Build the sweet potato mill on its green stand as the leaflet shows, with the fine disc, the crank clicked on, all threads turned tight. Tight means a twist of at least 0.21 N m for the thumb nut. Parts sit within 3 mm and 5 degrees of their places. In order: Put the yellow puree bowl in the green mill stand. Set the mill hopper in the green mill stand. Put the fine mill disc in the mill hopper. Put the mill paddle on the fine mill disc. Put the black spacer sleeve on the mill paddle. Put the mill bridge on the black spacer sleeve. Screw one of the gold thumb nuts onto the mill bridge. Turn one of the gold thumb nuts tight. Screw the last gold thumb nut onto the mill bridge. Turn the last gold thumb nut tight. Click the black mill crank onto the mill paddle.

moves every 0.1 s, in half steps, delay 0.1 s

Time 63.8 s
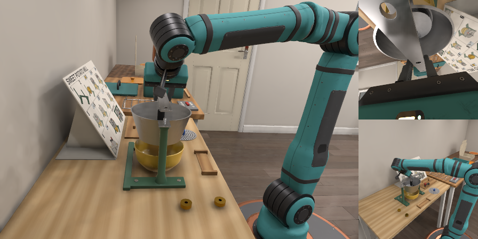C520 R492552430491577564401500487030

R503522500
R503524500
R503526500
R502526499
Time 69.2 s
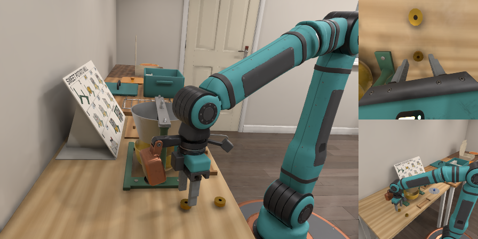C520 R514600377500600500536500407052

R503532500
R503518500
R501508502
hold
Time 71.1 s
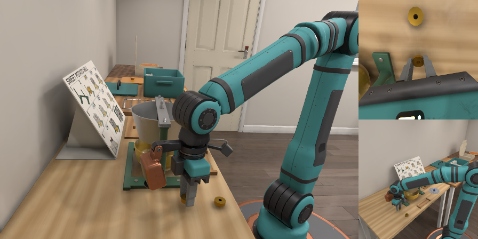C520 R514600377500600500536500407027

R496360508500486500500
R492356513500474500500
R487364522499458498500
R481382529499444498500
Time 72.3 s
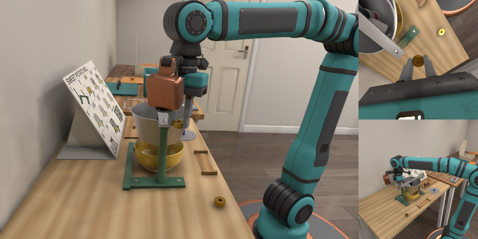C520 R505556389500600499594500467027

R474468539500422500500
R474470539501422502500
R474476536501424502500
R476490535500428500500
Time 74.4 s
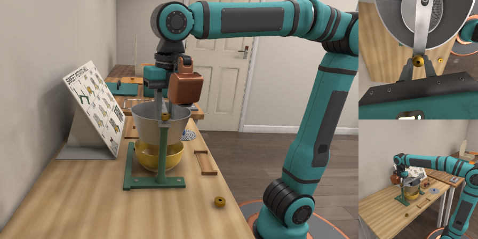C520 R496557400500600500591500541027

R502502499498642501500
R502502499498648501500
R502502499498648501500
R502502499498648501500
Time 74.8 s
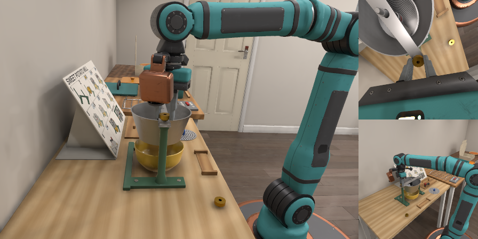C520 R496557400500600500595500468027

R502502499498648501500
R502502499498648501500
R500502500500648500500
R500502500500648500500
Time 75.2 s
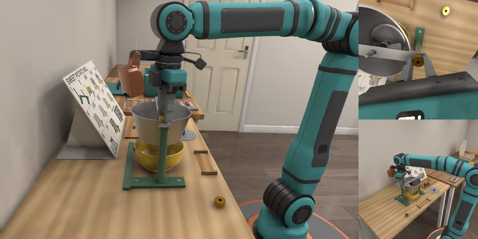C520 R496557400500600500540500408027

R500502500500648500500
R500502500498648501500
R502502499498650501500
R502500499498650501500
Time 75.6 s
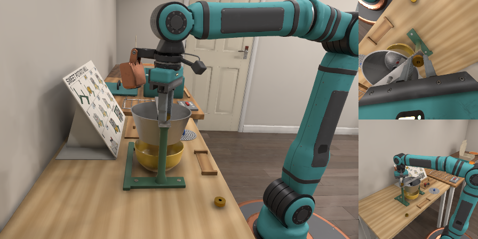C520 R496557400500600500459500409027

R502500499500648500500
R500500500500648500500
R500500500498648501500
R500500500498648501500
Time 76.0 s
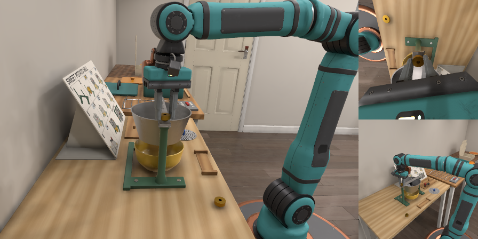C520 R496557400500600500405500469027

R500500500498648501500
R500500500498648501500
R502500499498640501500
R502500499498602501500
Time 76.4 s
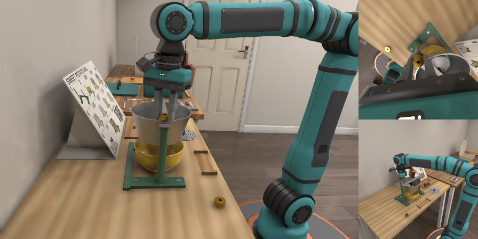C520 R496557400500600500414500550027

R502500499500558500500
hold
hold
hold
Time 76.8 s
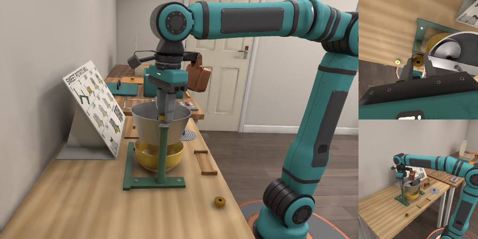C520 R496557400500600500444500583027

hold
R502500499498500501511
hold
R501500502
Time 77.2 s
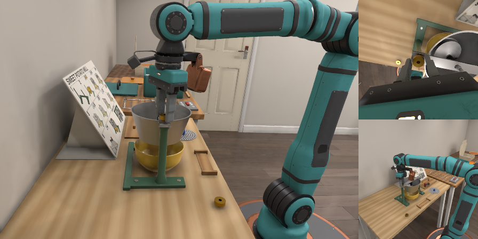C520 R496557400500600500445500583038

hold
R501498502501474502500
R503498500501430502500
R503498500503388500500
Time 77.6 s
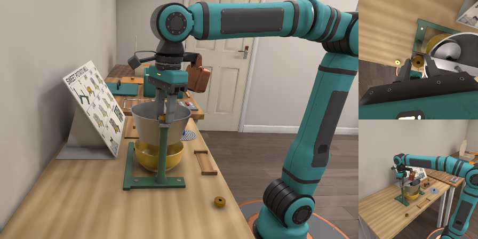C520 R496557400499600500439500579038

R503498500502364499500
R503498500502356499500
R503498500500354500500
R503498500500354500500
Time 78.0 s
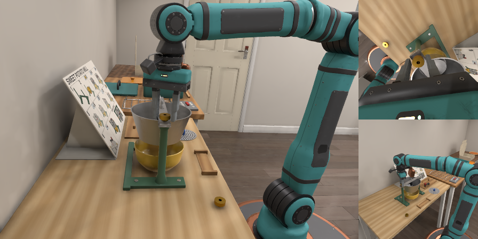C520 R496557400500600500401500517038

R501498502500354500500
R500498500501352502500
R500498500501352502500
R503496500500352500500
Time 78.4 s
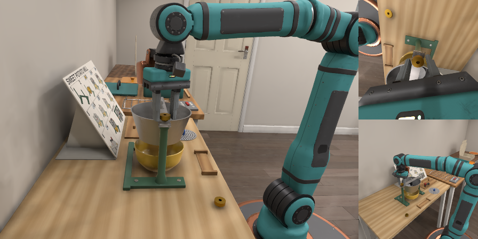C520 R496557400500600500421500438038

R503496500500354500500
R503498500500354500500
R503498500500354500500
R503498500500352500500
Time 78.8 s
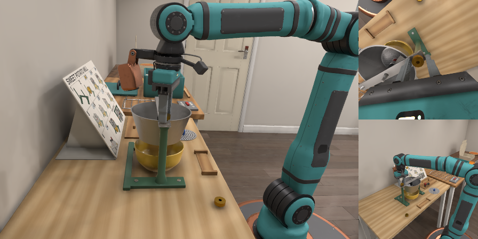C520 R496557400500600500493500400038

R501498502500352500500
R501498502500352500500
R501498502500354500500
R501498502500354500500
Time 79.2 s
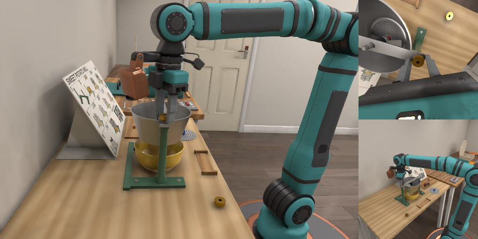C520 R496557400499600500570501428038

R503498500500354500500
R503498500500354500500
R503498500500352500500
R501498502502352499500
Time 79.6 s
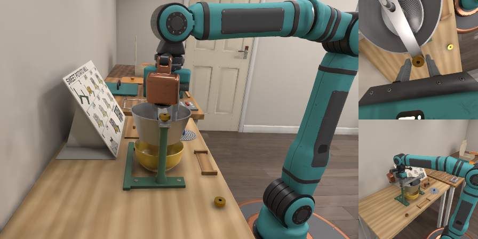C520 R496557400499600500600501503038

R501498502502352499500
R500498500502354499500
R502498499500354500500
R503498500500378500500
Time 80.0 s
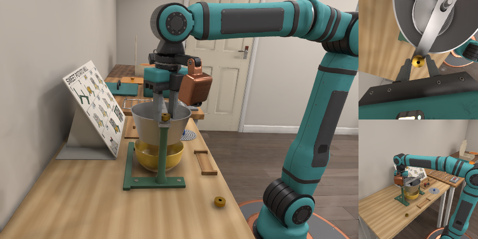C520 R496557400499600500564500576038

R503498500500422500500
hold
hold
R501498502500498500462
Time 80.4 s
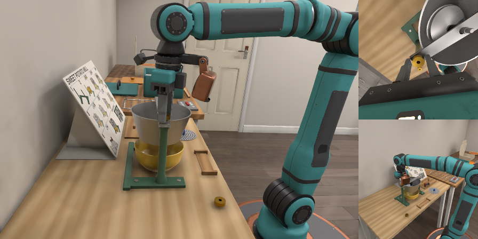C520 R496557400499600500525500597038

hold
hold
hold
R502498499500526500500
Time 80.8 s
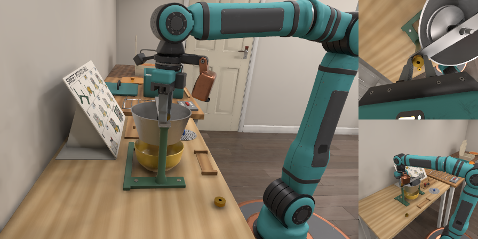C520 R496557400500600500525500597027

R502498499500570500500
R502498499500612500500
R502498499498636501500
R502498499498644501500
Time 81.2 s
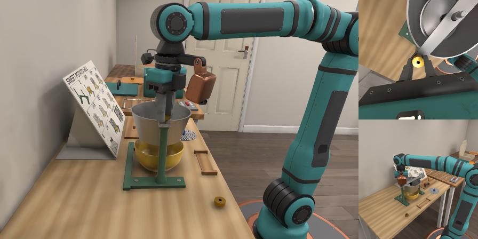C520 R496557400500600500561500579027

R502498499498646501500
R502496499498646501500
R502496499498648501500
R502496499498648501500
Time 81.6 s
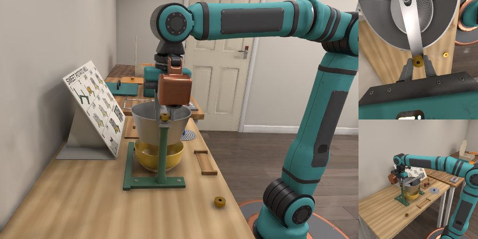C520 R496557400500600500600500509027

R502496499498648501500
R502496499498646501500
R502496499500646503500
R502496499500646503500
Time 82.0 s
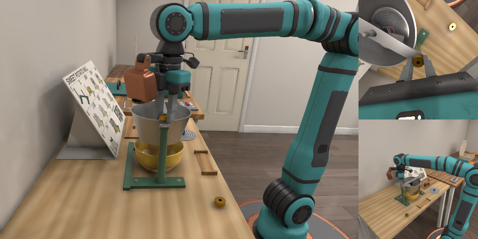C520 R496557400500600500573500432027

R502496499500648503500
R500496500498648501500
R500496500498648501500
R500496500500648503500
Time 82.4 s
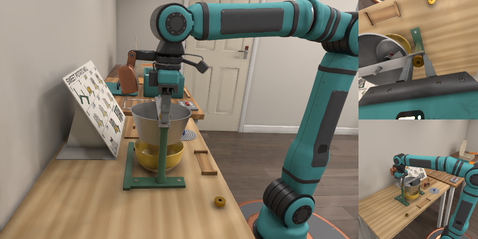C520 R496557400500600500499500400027

R502496499500648503500
R502496499500646503500
R502496499498646501500
R502496499498646501500
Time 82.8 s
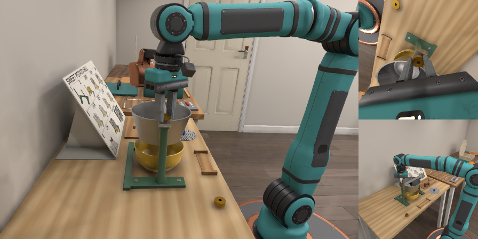C520 R496557400500600500425500434027

R502496499498648501500
R502496499498648501500
R502496499498648501500
R500496500498648501500
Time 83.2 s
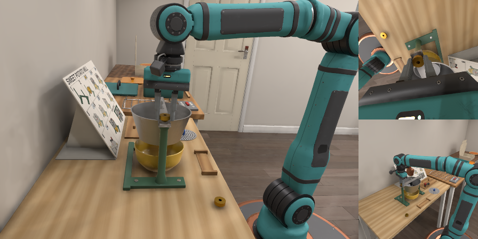C520 R496557400500600500401500512027

R500496500498646501500
R500496500500622503500
R502496499501578502500
hold
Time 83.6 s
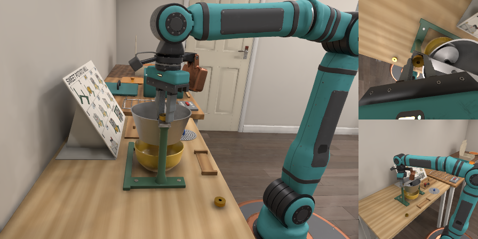C520 R496557400500600500437500578027

hold
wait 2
R500496500500500500511
hold
hold
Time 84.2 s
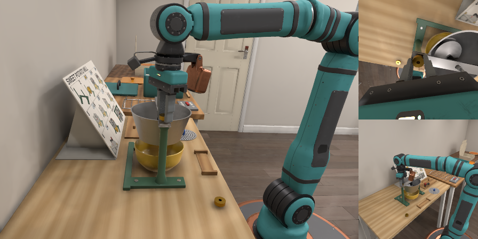C520 R496557400500600500445500584027

R502496499501498502500
hold
hold
hold
R501496502
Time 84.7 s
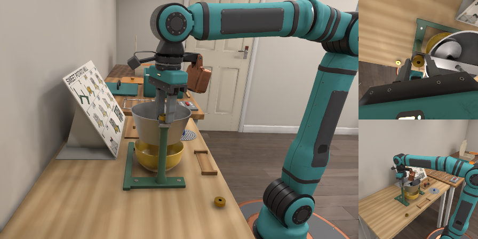C520 R496557400500600500445499583038

R501496502500492500500
R501498502500454500500
R503498500500408500500
R503498500500374500500
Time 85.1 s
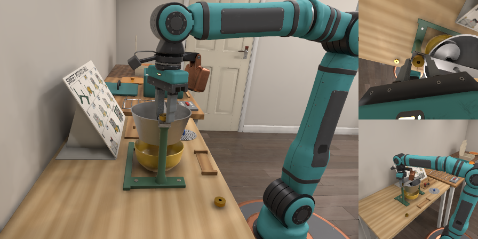C520 R496557400500600500435499576038

R503498500500358500500
R501498502500354500500
R501498502500352500500
R503498500500354500500
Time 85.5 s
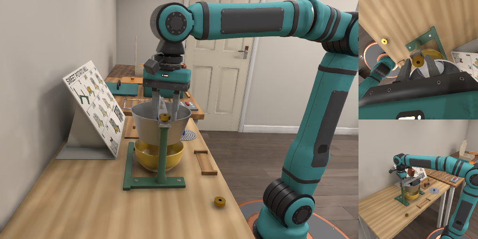C520 R496557400500600500400500507038

R503498500501354502500
R503498500501354502500
R503498500501352502500
R501498502500352500500
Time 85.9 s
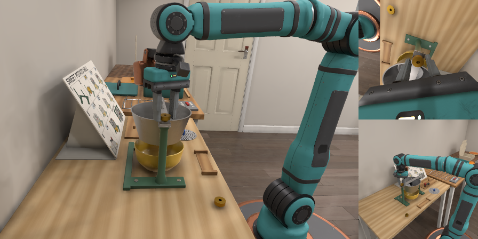C520 R496557400499600500428500431038

R501498502500352500500
R501498502500354500500
R503498500500354500500
R503498500500354500500
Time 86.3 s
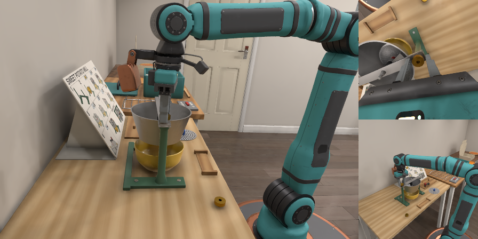C520 R496557400499600500503500400038

R503498500500352500500
R501498502500352500500
R501498502500352500500
R501498502500354500500
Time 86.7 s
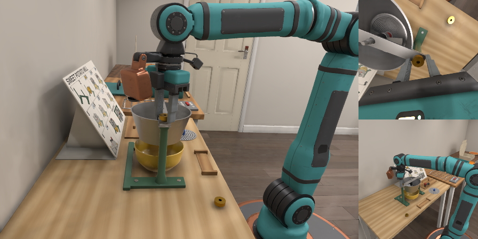C520 R496557400499600500577500436038

R503498500500354500500
R503498500500354500500
R502496499500354500500
R500496500502352499500
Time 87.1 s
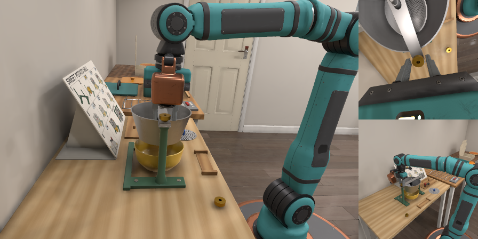C520 R496557400499600500599501513038

R500498500502352499500
R501498502502352499500
R503498500500362500500
R503500500500400500500
